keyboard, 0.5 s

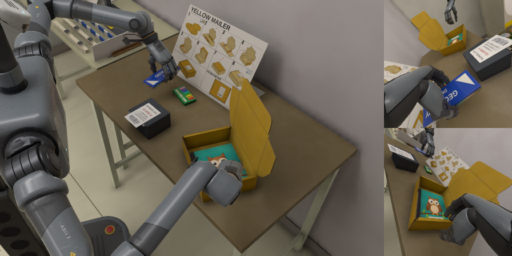R 100 892 631, 6 98 17, 27 -18 95, 31, tips 17 23 124, 26 70 124, 6 71 124, -15 71 121. L -125 900 1167, 0 100 1, -77 -1 64, 53, tips 17 -13 123, 27 -82 125, 6 -83 124, -16 -83 121. Base. Camera 1833, 0 72 69, 100 0 0

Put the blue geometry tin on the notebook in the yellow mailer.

L> d57 r8 s107 q14 x14
